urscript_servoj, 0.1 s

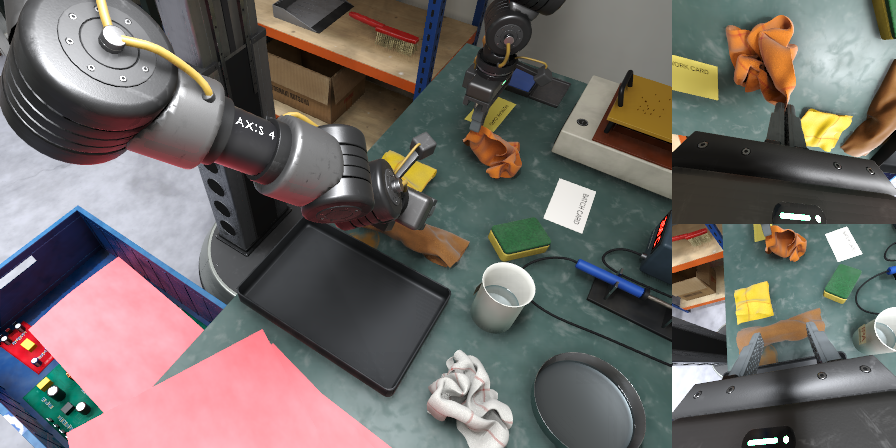R joints 59 42 -106 88 -22 14 40, 458 -167 175, 0 70 -71, 100 0 0, 60. L joints 65 15 -112 80 -58 -19 -26, 454 133 116, 0 0 -100, -1 -100 0, 2. Torso joints 945. Base. Camera 637 -634 741, -35 51 -79, 83 56 0
servoj([1.0381, 0.7411, -1.8534, 1.5347, -0.3927, 0.2425, 0.6957]) # right
rq_move(115) # right
servoj([1.1349, 0.2542, -1.9520, 1.3998, -1.0139, -0.3331, -0.4488]) # left
rq_move(249) # left
set_torso([0.945])
set_base([0.000, 0.000, 0.0000])

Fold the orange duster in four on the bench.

servoj([1.1696, 0.2566, -1.9301, 1.4531, -1.0669, -0.3285, -0.3995]) # left
rq_move(251) # left
